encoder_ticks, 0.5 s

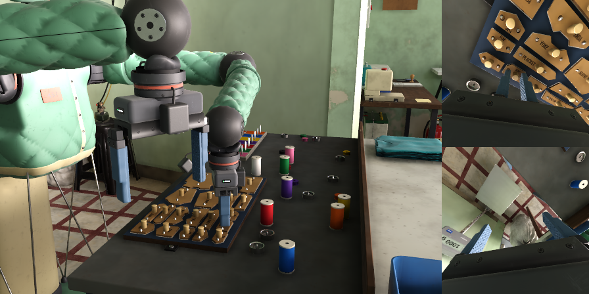R joints 109 60 -103 83 -81 95 -131, 842 -542 1041, 0 0 -100, 45 89 0, 110. L joints 90 7 -98 83 91 -82 105, 782 -203 835, 0 0 -100, -49 87 0, 21. Torso joints 567. Camera 1152 -1035 1250, -40 88 -27, 91 41 -1
3292,2732,881,2996,1122,3129,563,110,3077,2127,937,2988,3082,1112,3242,21,567

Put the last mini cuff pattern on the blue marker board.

3291,2733,881,2998,1122,3128,564,110,3102,2143,948,3018,3101,1095,3253,21,569
